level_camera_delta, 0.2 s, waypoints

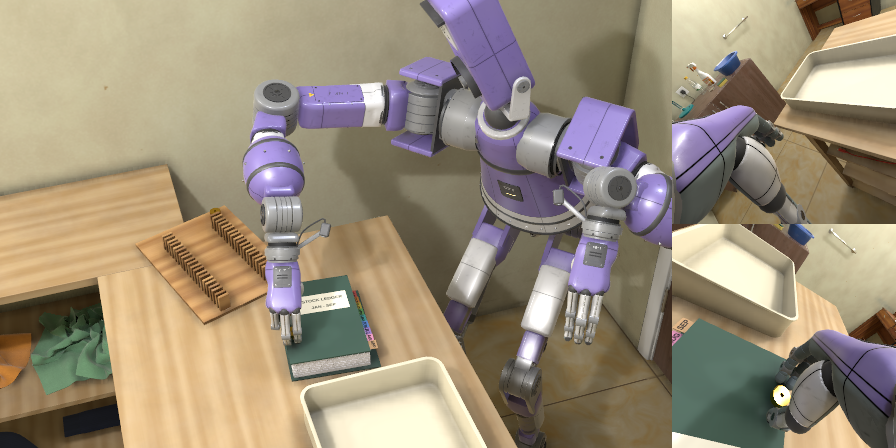R -128 1310 1333, 0 100 0, -1 0 -100, 32, tips 16 23 124, 24 70 125, 6 70 125, -10 40 66. L 372 1173 1218, 0 100 0, 33 0 94, 96, tips 15 12 123, 21 -106 124, 4 -106 125, -13 -107 122. Base. Camera 1378, -2 62 78, 100 4 0

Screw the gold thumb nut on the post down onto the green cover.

R500501499500424500501t500500500i500500500m500500500r500500500 L500500500500500500500 B500500500
